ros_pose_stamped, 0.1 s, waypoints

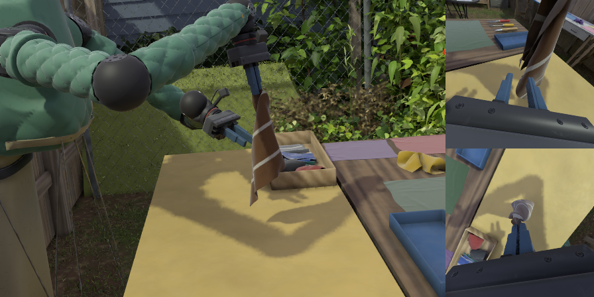R 718 -254 387, 16 -16 -97, -69 -72 0, 2. L 679 -195 232, 73 -53 -44, -59 -81 0, 28. Base. Camera 710 -1861 679, -6 96 -27, 100 4 -8
right_pose: {position: {x: 0.7176, y: -0.2542, z: 0.3867}, orientation: {x: 0.921, y: -0.372, z: 0.107, w: 0.044}}
right_gripper: {position: 0.0025}
left_pose: {position: {x: 0.6795, y: -0.1951, z: 0.2323}, orientation: {x: 0.807, y: -0.261, z: 0.505, w: 0.163}}
left_gripper: {position: 0.0278}
base: {forward: 0.0000, left: 0.0000, turn_left: 0.000}

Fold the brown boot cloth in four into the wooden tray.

right_pose: {position: {x: 0.7181, y: -0.2546, z: 0.3868}, orientation: {x: 0.922, y: -0.369, z: 0.108, w: 0.044}}
right_gripper: {position: 0.0011}
left_pose: {position: {x: 0.6791, y: -0.1946, z: 0.2320}, orientation: {x: 0.807, y: -0.261, z: 0.505, w: 0.163}}
